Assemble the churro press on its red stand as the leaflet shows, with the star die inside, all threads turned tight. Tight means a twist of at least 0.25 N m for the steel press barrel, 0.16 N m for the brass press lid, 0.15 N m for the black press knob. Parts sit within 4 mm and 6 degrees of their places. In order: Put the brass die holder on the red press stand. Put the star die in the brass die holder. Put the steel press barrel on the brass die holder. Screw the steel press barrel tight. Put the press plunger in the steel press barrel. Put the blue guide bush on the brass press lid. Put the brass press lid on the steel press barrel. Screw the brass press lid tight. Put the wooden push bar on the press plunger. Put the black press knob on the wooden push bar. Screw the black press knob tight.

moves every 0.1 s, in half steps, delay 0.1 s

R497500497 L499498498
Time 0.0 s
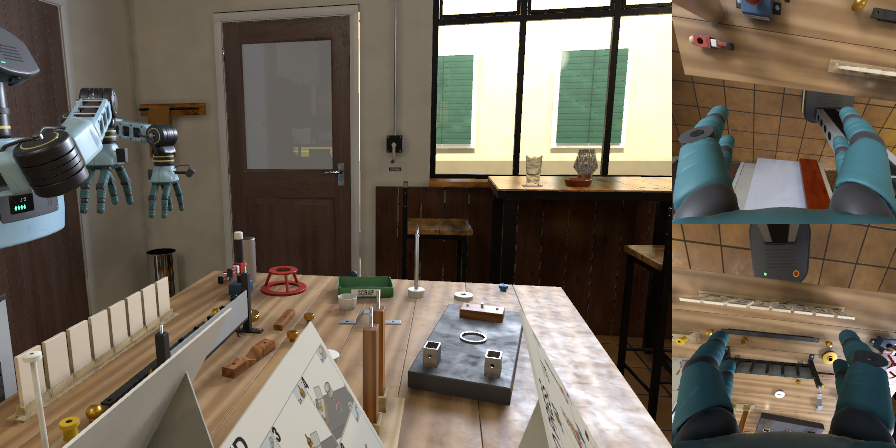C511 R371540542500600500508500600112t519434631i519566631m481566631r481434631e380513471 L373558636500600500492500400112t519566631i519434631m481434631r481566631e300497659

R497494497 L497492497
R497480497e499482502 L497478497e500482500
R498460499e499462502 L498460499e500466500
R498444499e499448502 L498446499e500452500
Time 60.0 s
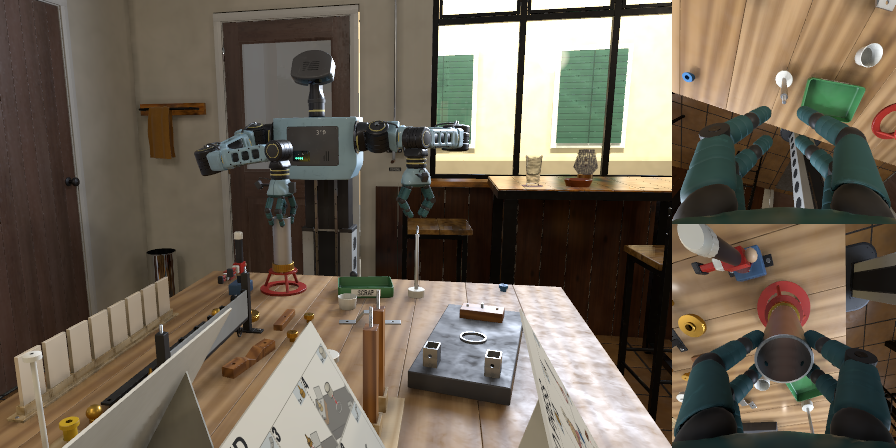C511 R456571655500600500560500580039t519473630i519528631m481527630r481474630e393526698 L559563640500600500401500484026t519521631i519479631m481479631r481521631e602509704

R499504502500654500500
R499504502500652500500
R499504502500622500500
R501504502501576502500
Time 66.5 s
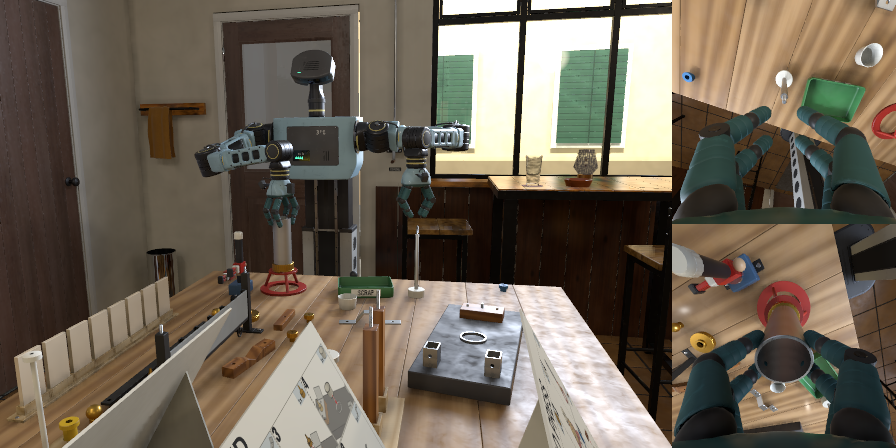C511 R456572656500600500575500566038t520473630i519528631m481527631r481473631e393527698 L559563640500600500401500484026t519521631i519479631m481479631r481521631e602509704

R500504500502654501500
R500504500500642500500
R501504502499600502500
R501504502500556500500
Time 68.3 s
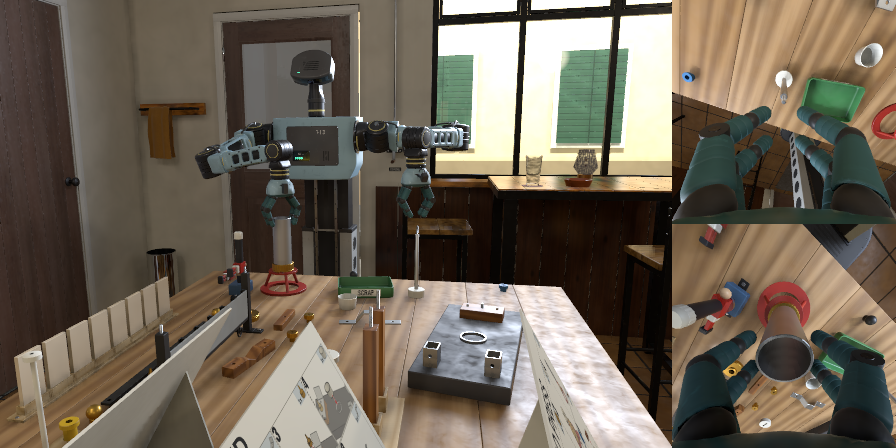C511 R456571656500600500578500562056t519464631i519536631m481536631r481464631e393526698 L559563640500600500401500484026t519521631i519479631m481479631r481521631e602509705

R502500501498350499500
R501500502498350499500
R503500503498350499500
R503498503500350500500i500501500
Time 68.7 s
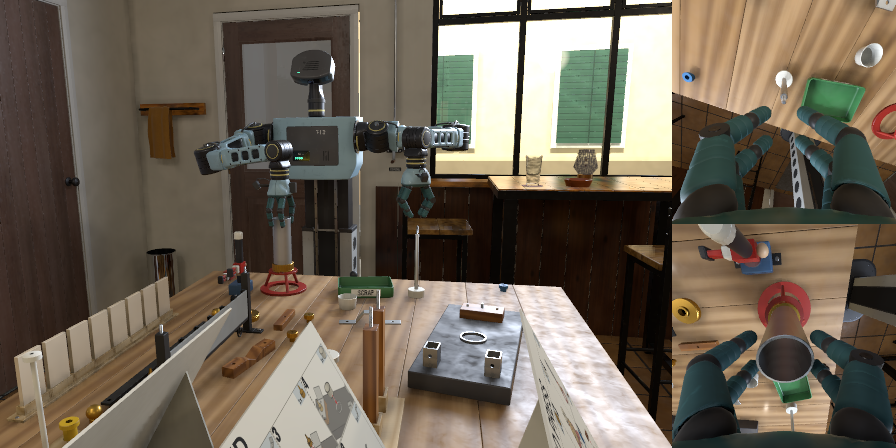C511 R456571655500600500505500600054t519464631i519535631m481536631r481464631e392523697 L559563640500600500401500484026t519521631i519479631m481479631r481521631e602509705

R503498503500350500500
R504498501500350500500
R502500501498350499500
R501500502498348499500
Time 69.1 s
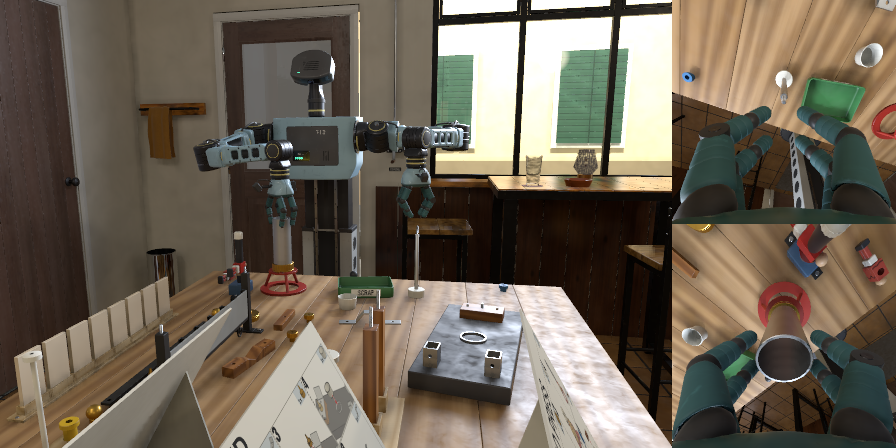C511 R456571655500600501427500569055t519464631i519536631m481536631r481464631e392520697 L559563640500600500401500484026t519521631i519479631m481479631r481521631e602509705

R501500502498348499500
R501500502500350500500
R504500501500350500500
R504500501500350500500
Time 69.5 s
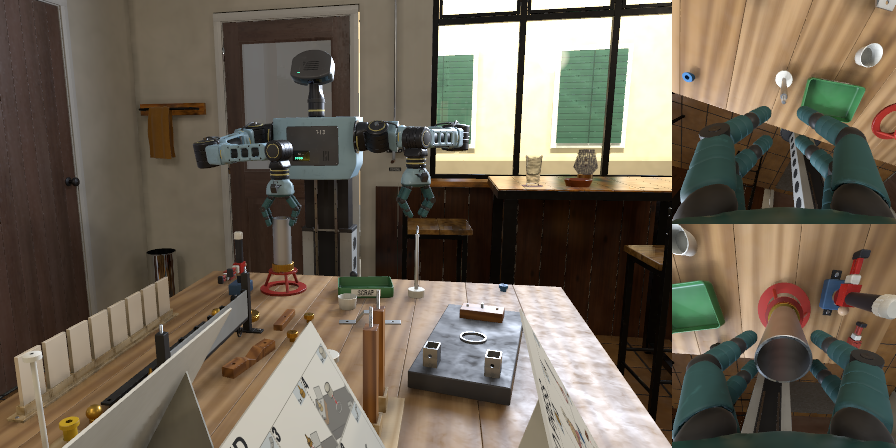C511 R456571656500600500401500490055t519465631i519536631m481536631r481464631e392518697 L559563640500600500401500484026t519521631i519479631m481479631r481521631e602509705

R504498501500350500500
R502498501498350499500
R501500502500350500500
R501500502500350500500t500505500i500495500m500495500r500505500
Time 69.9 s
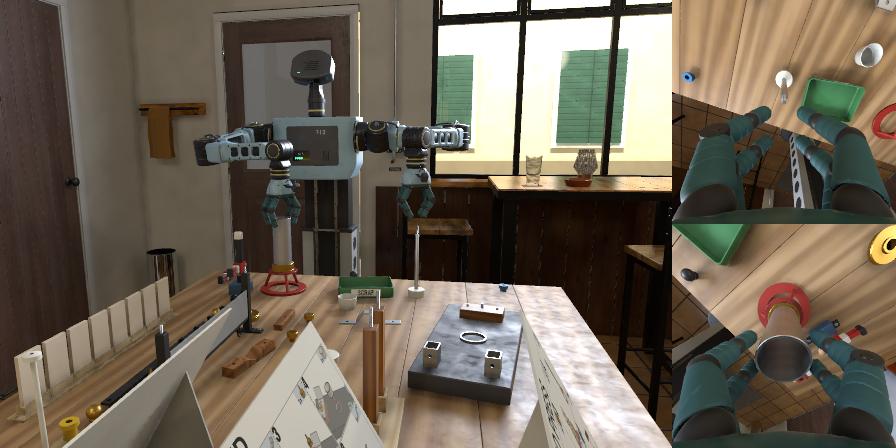C511 R456571655500600500442500418055t519465631i519536631m481536631r481464631e392517696 L559563640500600500401500484026t519521631i519479631m481479631r481521631e602509705

R501500502500350500500
R504500501500354500500t500505500i500495500m500495500
R504500501500378500500t500505500i500495500m500495500r500505500
R504500501500408500500t500505500i500495500m500495500r500505500
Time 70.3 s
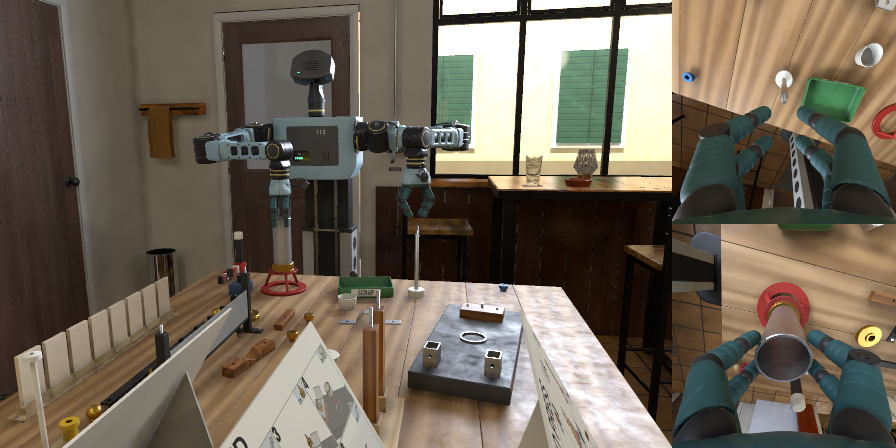C511 R456571655500600500523500403046t519469631i519531631m481531631r481468631e392515696 L559563640500600500401500484026t519521631i519479631m481479631r481521631e602509705

R502500501500446500500t500499500i500495500m500495500
R502500501500478500500t500505499i500493499m500493499r500507499
R502504501500516500500t500515496i500479494m500478494r500523494
R501506502500550500500t500526491i500466485m500465485r500537485
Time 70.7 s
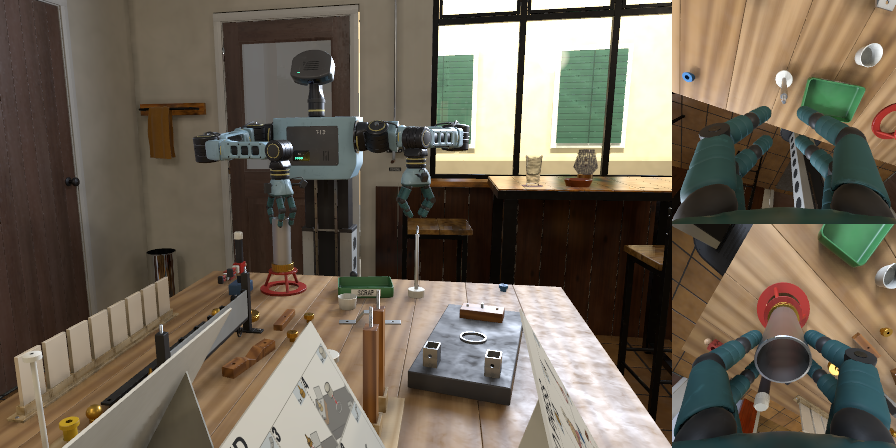C511 R456571655500600500551500414041t519470631i519528631m481529631r481469631e392515696 L559563640500600500401500484026t519521631i519479631m481479631r481521631e602509705

R501506502500590500500t500527490i500462483m500461482r500541482
R502504501500622500500m500461482
R502504501500644500500t499524491r500540482
R501504502500652500500i500464483
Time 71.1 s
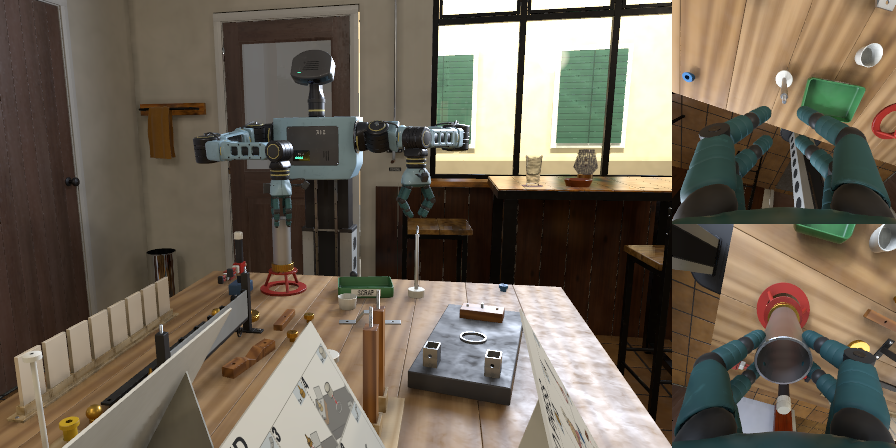C511 R456572655500600500503500400036t520474630i519526630m481528631r481471631e392516696 L559563640500600500401500484026t519521631i519479631m481479631r481521631e602509705

R501504502500656500500
R501504502502656501500
R501508502500656500500
R503510503500656500500
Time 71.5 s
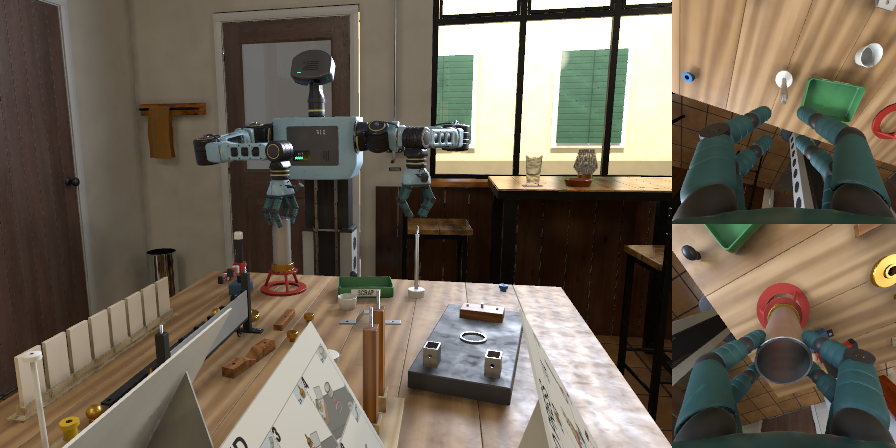C511 R456572655500600500425500434035t520474630i519526630m481528631r481471631e392518696 L559563640500600500401500484026t519521631i519479631m481479631r481521631e602509705

R503514505500656500500e501526504
R503516503501658498500
R503520503501658498500
R505522504500658500500
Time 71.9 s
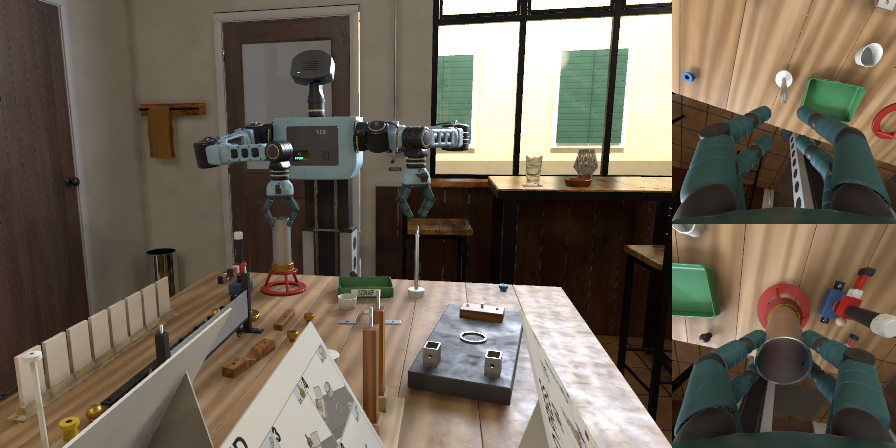C511 R455572655500600500401500516035t520475630i519526630m481528631r481471631e392520697 L559563640500600500401500484026t519521631i519479631m481479631r481521631e602509705

R505522504500656500500
R505522504502656501500
R506522502500656500500
R506522502500656500500
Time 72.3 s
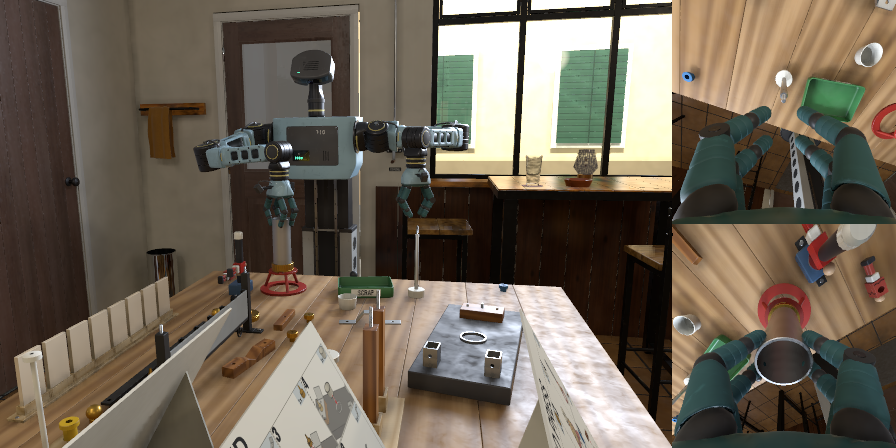C511 R455572655500600500450500587035t520475630i519526630m481528631r481471630e393523697 L559563640500600500401500484026t519521631i519479631m481479631r481521631e602509704

R506522502500656500500
R506522500500658500500
R502522499502658501500
R503522497502650501500
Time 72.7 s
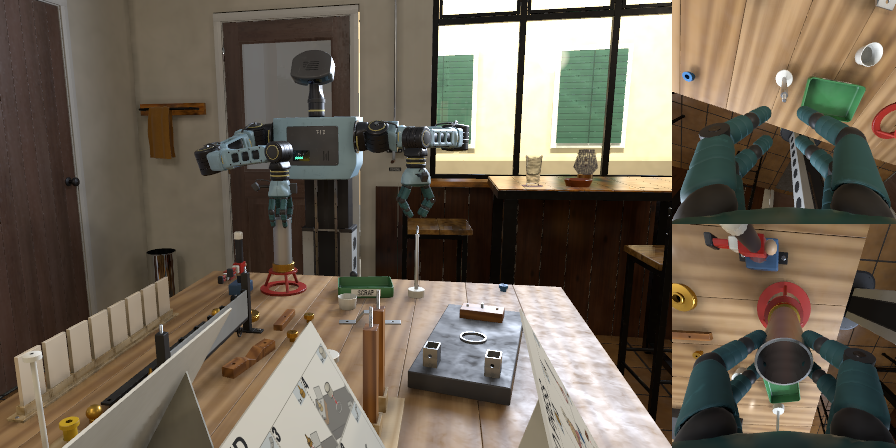C511 R456572656500600500534500594035t520475629i519526630m481529631r481471630e393526698 L559563641500600500401500484026t519521631i519479631m481479631r481521631e602509704

R503522497502610501500
R503522497501564502500
hold
hold
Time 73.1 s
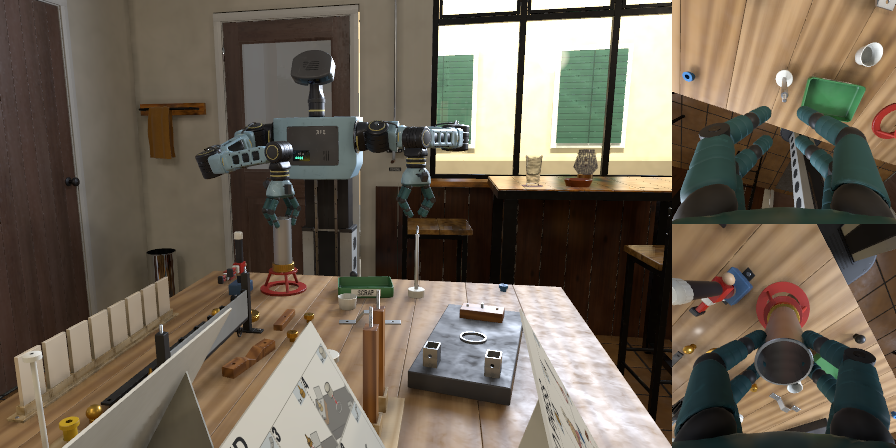C511 R456572656501600500579500561035t520475629i519526630m481529631r481471630e394528698 L559563641500600500401500484026t519521631i519479631m481479631r481521631e602509704

hold
hold
R501512498t499512497i500480494m500479494r500521494
R501502498t499500500i500501500m500501500r500501500
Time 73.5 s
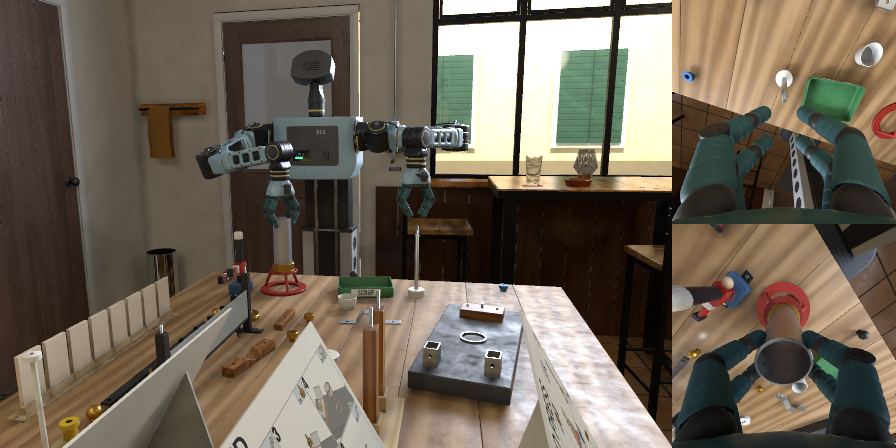C511 R456572656500600500580500560035t520475629i519526630m481529631r481471630e394528698 L559563641500600500401500484026t519521631i519479631m481479631r481521631e602510704

Rt500498500i500502500m500502500r500498500
R502502499t500496500i500503500m500503500r500496500
Rt500492500i500506500m500505500r500493500
Rt499491501i500507500m500505500r500493500
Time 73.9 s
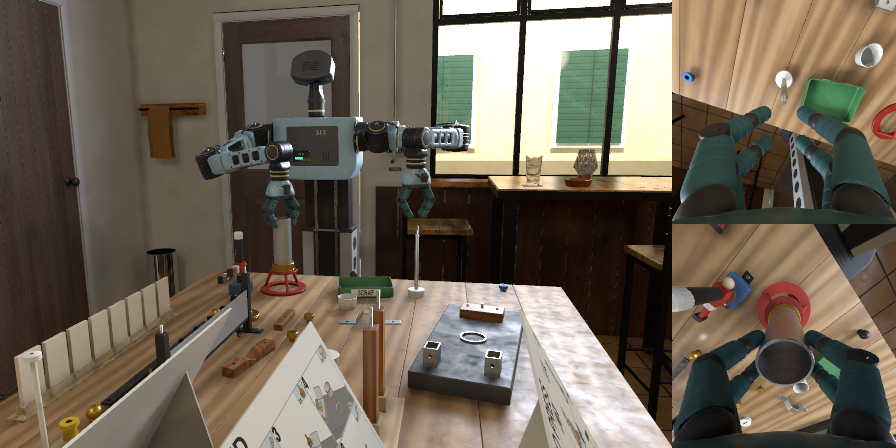C511 R456572655500600501581500559042t520472630i519530630m481532631r481468630e394528698 L559563640500600500401500484026t519521631i519479631m481479631r481521631e602509704

Ri500507500r500497500
Rt499497501i500504500m500501500
Ri500501501r500501501
hold
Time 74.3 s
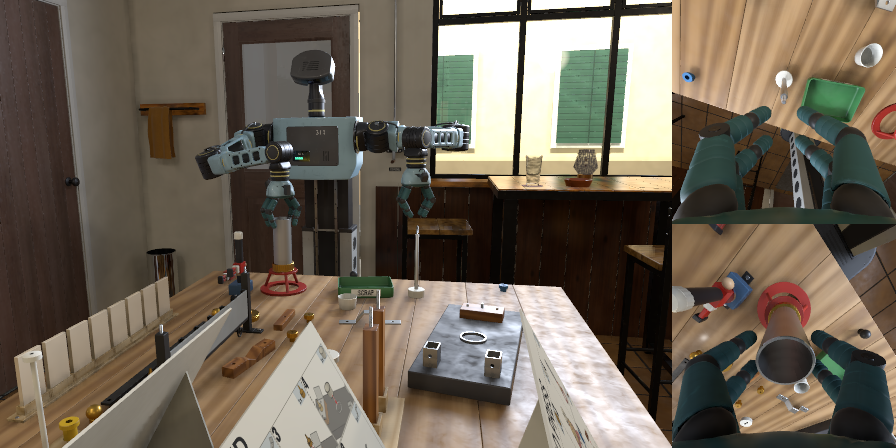C511 R456572655500600500581500559056t519464631i519537631m481536631r481464631e394528698 L559563640500600500401500484026t519521631i519479631m481479631r481521631e602509705

R501494502
R501482502i500499500
R501464502
R497446503e489460495
R480438511500502500500e471438500
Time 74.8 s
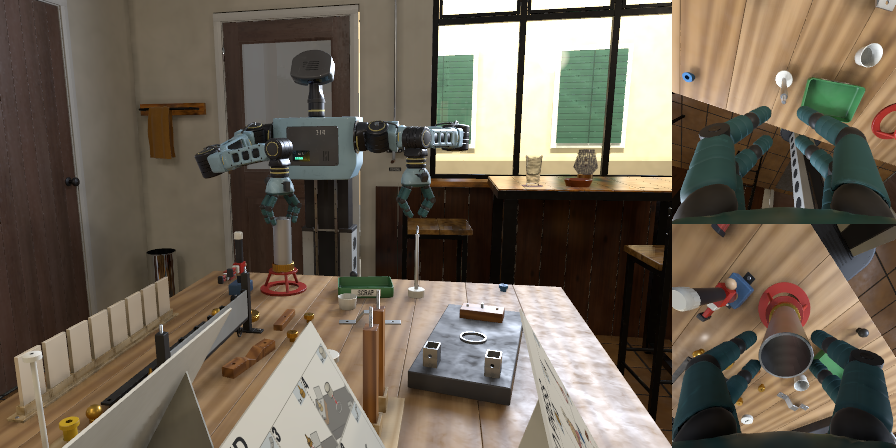C511 R455567656500600500581500559056t519464631i519536631m481536631r481465631e393525698 L559563640500600500401500484026t519521631i519479631m481479631r481521631e602509705

R452440521500504500500e447440516
R421450535500510500500
R390460547500514500500
R371474556500516500500
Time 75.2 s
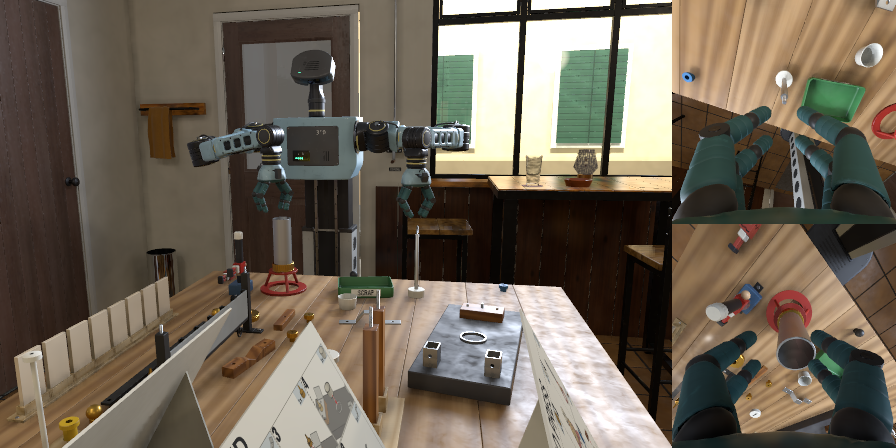C511 R444558660500600499584500555055t519464631i519536631m481536631r481465631e382517702 L559563640500600500401500484026t519521631i519479631m481479631r481521631e602509705

R361490562502518501500
R361510562502518501500
R364532560504520501500
R374548555502520501500
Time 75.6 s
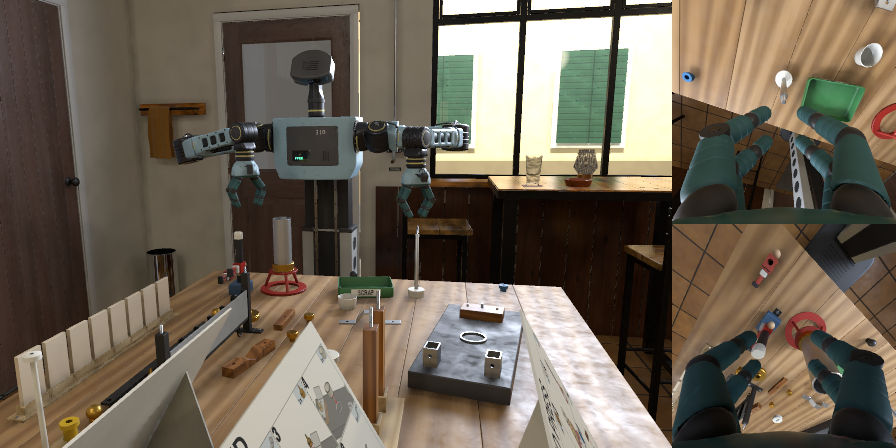C511 R422559669501600499589500546055t519464631i519536631m481536631r481465631e366517720 L559563640500600500401500484026t519521631i519479631m481479631r481521631e602509705

R390556549501520502500
R414552539501518502500
R442540529501514502500
R466526517501510502500
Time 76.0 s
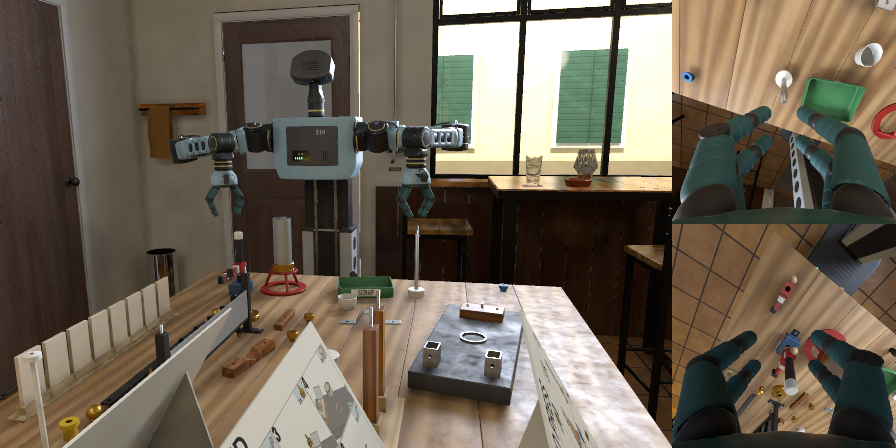C511 R406567676501600499593499537055t519464631i519536631m481536631r481465631e358518736 L559563640500600500401500484026t519521631i519479631m481479631r481521631e602509705

R485512510
hold
hold
hold
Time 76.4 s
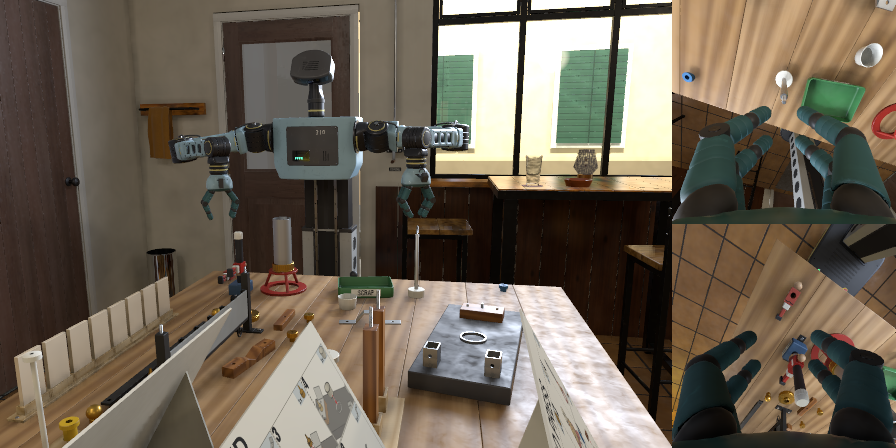C511 R403569677500600500594500535055t519464631i519536631m481536631r481465631e358518738 L559563640500600500401500484026t519521631i519479631m481479631r481521631e602509705

hold
L504510501
L504522501
L504546501
L504566501
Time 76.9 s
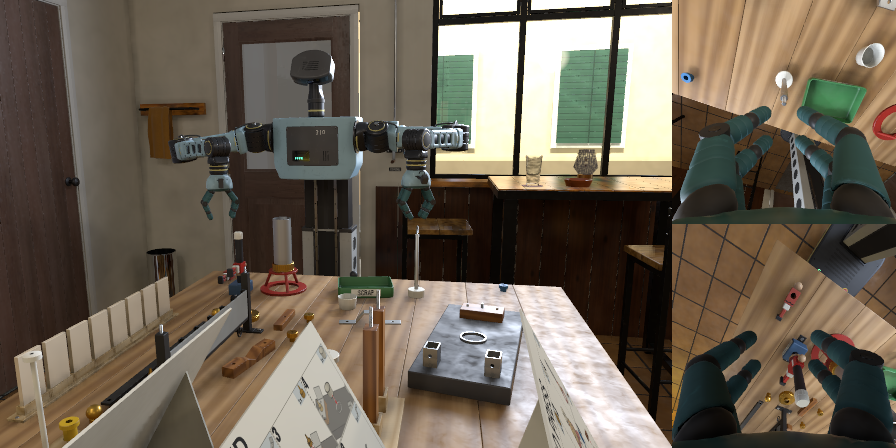C511 R403569677500600500594500535055t519464631i519536631m481536631r481465631e358518738 L559566640500600500401500484026t519521631i519479631m481479631r481521631e602510704

L503580503
L503582503
L503568503
L501550502
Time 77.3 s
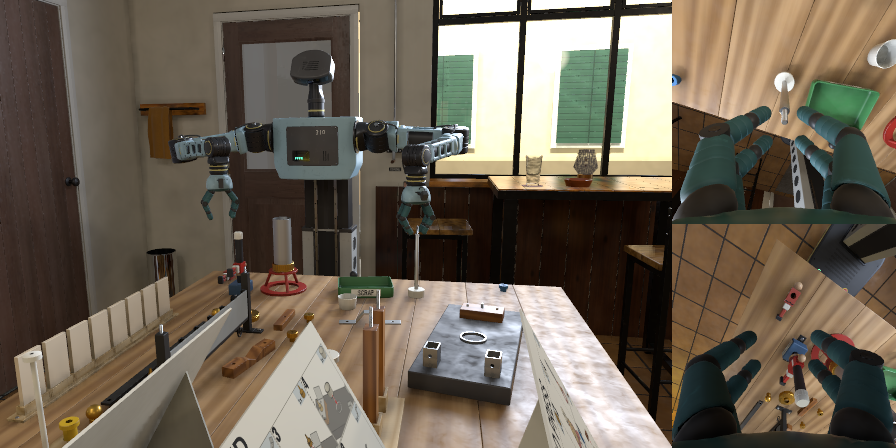C511 R403569677500600500594500535055t519464631i519536631m481536631r481465631e358518738 L560579640500600500401500484026t519521631i519479631m481479631r481521631e602512704

L501528502
hold
hold
hold
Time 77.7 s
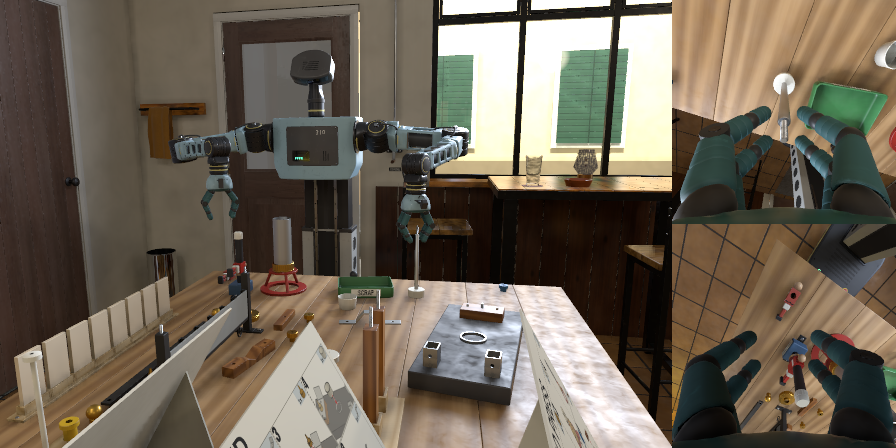C511 R403569677500600500594500535055t519464631i519536631m481536631r481465631e358518738 L559582640500600500401500484026t519521631i519479631m481479631r481521631e601513703

hold
Lt500495500i500505500m500505500r500494500
hold
Lt500495500m500505500
Lt500495500i500505500m500505500r500494500
Lt500495500i500505500m500505500r500494500
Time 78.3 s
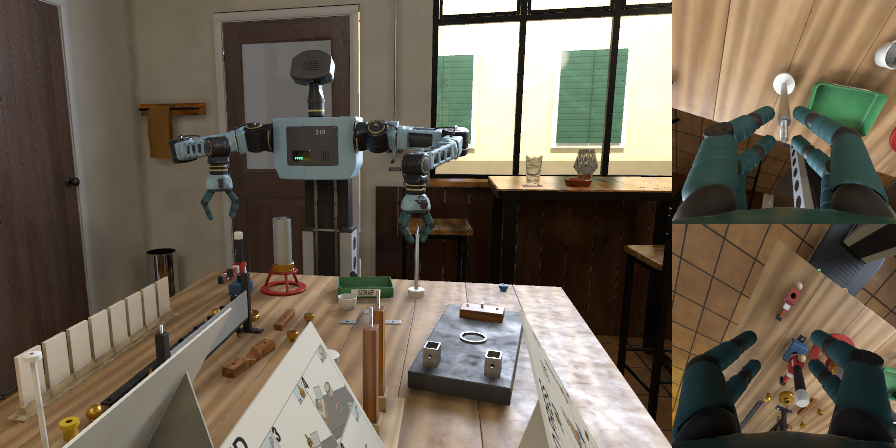C511 R403569677500600500594500535055t519464631i519536631m481536631r481465631e358518738 L559582640500600500401500484016t519516631i519483631m481484631r481515631e601513703

Lt500495500i500505500m500505500r500494500
Lt500495500i500505500m500505500r500494500
Lt499500500i500500499m500505500r500494500
Li500500499m500505500r500494500
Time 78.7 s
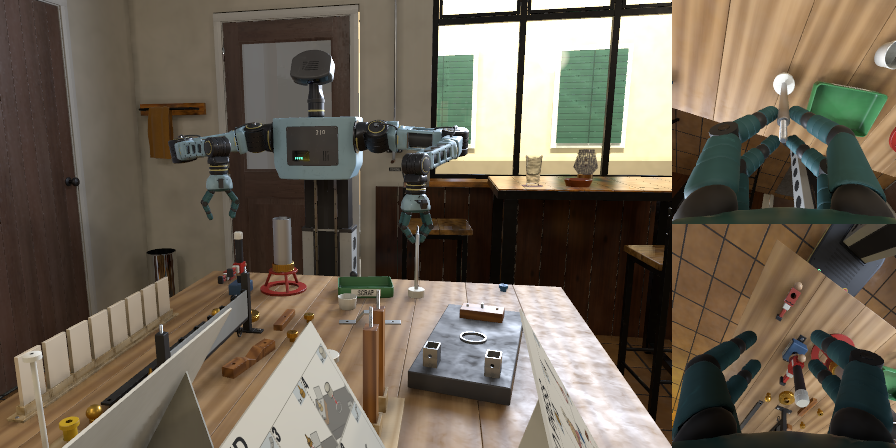C511 R403569677500600500594500535055t519464631i519536631m481536631r481465631e358518738 L559582640500600500401500484009t519512632i519487632m481489631r481509631e601513703

L504502501m500505500
Lt500497499i500502499m500501499r500498499
Lt500493498i500508498m500507497r500493496
Lt501489496i500514495m500512494r500487493
Lt500488495i500517493m500516492r500484491
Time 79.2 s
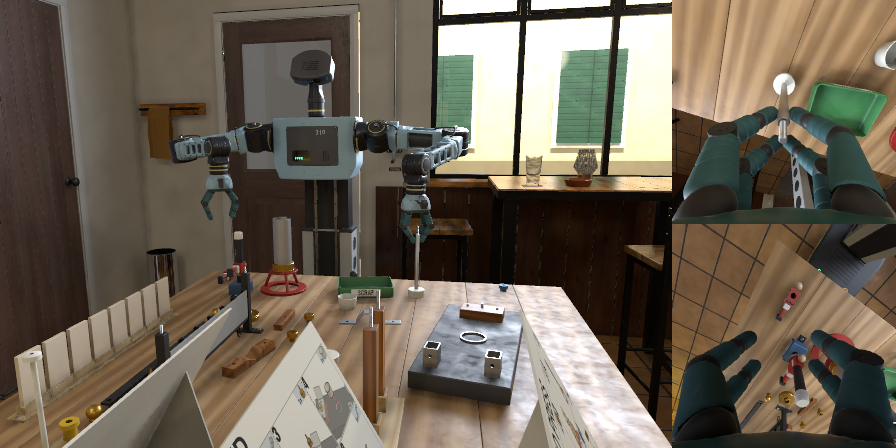C511 R403569677500600500594500535055t519464631i519536631m481536631r481465631e358518738 L559582640500600500401500484007t519511631i519487631m481493631r481504631e601513703

Lm500515492
Li500517493
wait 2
L503496503t500483492i500525487m500523487r500477486
L503490503t500477487i500533478m500531478r500469477
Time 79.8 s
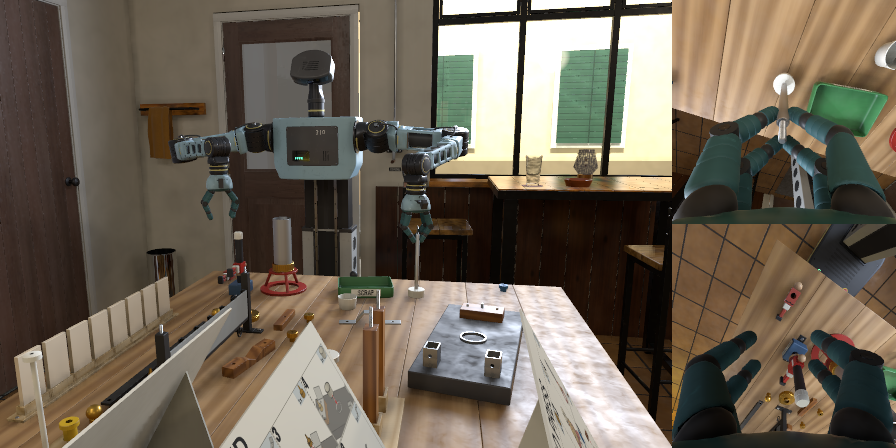C511 R403569677500600500594500535055t519464631i519536631m481536631r481465631e358518738 L559582640500600500401500484006t518510631i519488631m481493630r481504630e601513703

L502486501i500534478
L502484501m500531478r500469477
hold
L501492502
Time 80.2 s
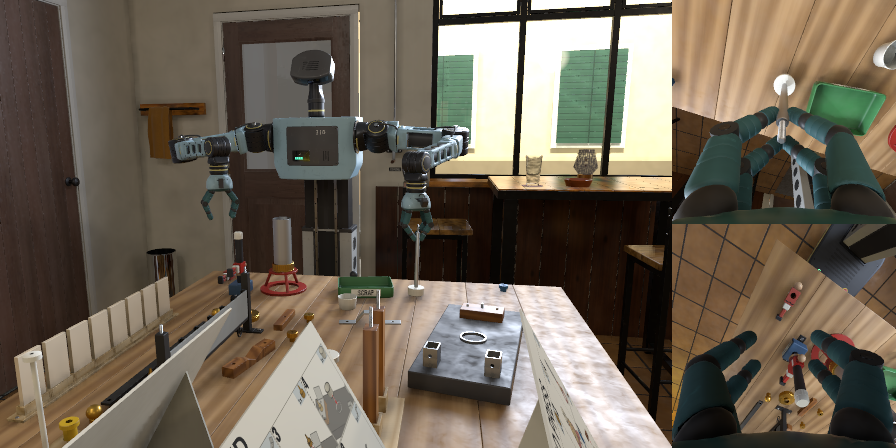C511 R403569677500600500594500535055t519464631i519536631m481536631r481465631e358518738 L559580640500600500401500484005t518509631i519488631m481494630r481504630e602512704

hold
hold
hold
L503492503
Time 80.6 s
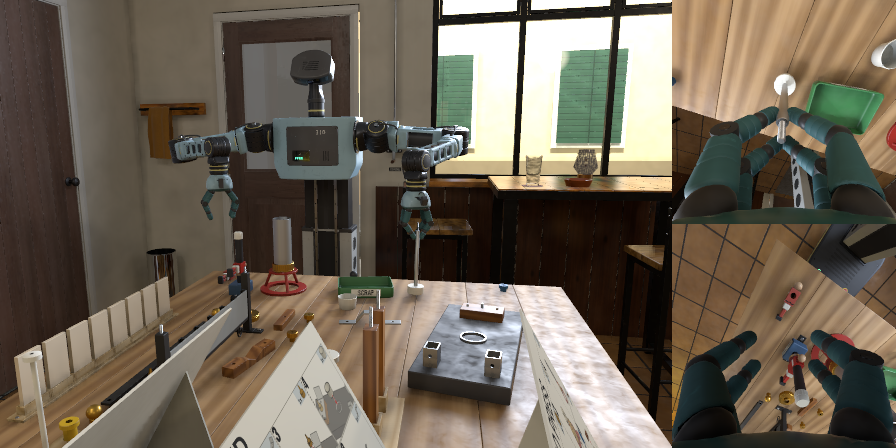C511 R403569677500600500594500535055t519464631i519536631m481536631r481465631e358518738 L559579640500600500401500484005t518509631i519488631m481494630r481504630e602512704

L501482502
L495462503500502500500
L488442505500504500500
L477418506500508500500
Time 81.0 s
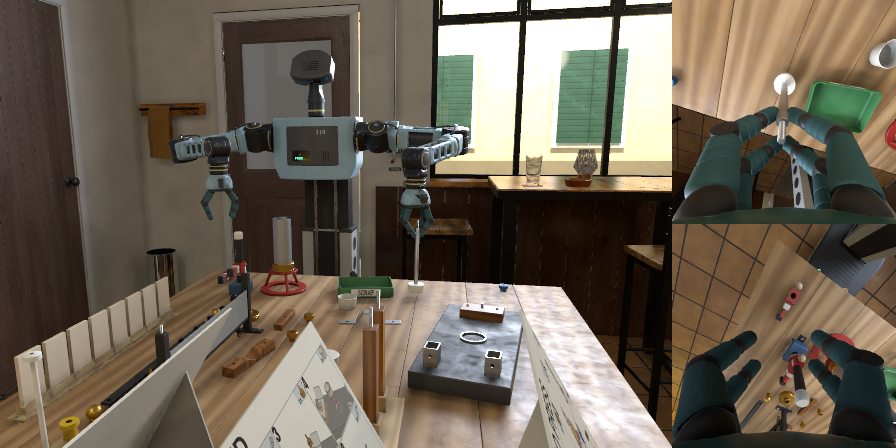C511 R403569677500600500594500535055t519464631i519536631m481536631r481465631e358518738 L559576640500600500401500484005t518509631i519488631m481494630r481504630e602511704

L468400509500514500500
L457384510500520500500
L449376512500526500500
L435378516502528501500
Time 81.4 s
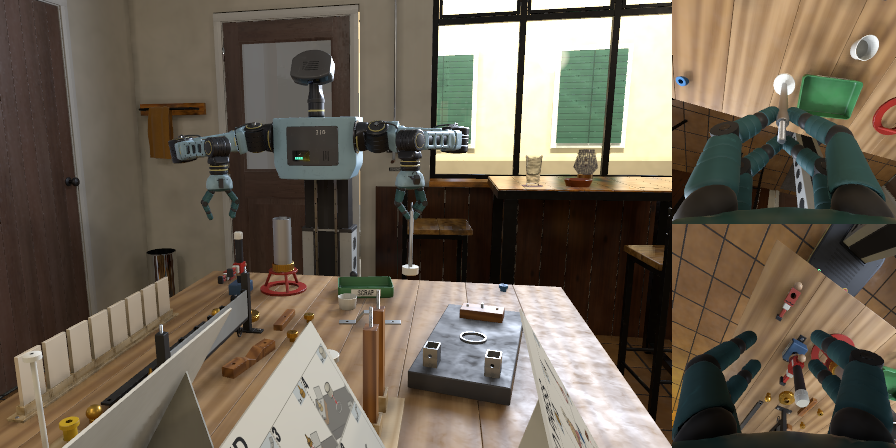C511 R403569677500600500594500535055t519464631i519536631m481536631r481465631e358518738 L553559641500600499400500492005t518509631i519488631m481494630r481504630e600511701

L422384519502530501500
L406396521502532501500e446512413
L396406522500532500500e435494408
L386416525500532500500i500534477e429474408
